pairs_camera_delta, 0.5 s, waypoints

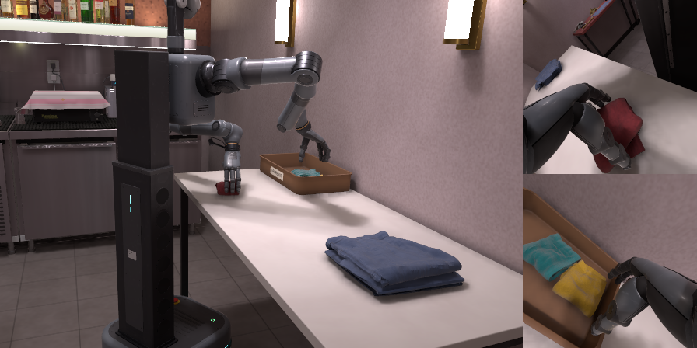R 212 -65 1973, -5 97 24, 91 -6 41, 86, tips 16 -4 124, 28 98 125, 6 97 125, -17 97 121. L -134 44 1919, -5 95 31, -14 -31 94, 96, tips 17 13 122, 29 -106 123, 6 -107 125, -18 -107 121. Base. Camera 1367, 4 -97 -25

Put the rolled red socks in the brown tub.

R: thumb thumb_x=+0 thumb_y=+0 thumb_z=+0 index index_x=+0 index_y=+0 index_z=+0 middle middle_x=+0 middle_y=+0 middle_z=+0 ring ring_x=+0 ring_y=+0 ring_z=+0 | L: position x=-1 y=+11 z=+3 rotation rx=+0.7 ry=+0.0 rz=+0.2 thumb thumb_x=+0 thumb_y=+0 thumb_z=+1 index index_x=+0 index_y=+0 index_z=+0 middle middle_x=+0 middle_y=+0 middle_z=+0 ring ring_x=+0 ring_y=+1 ring_z=+0 | base forward=+0 left=+0 turn_left=+0.0
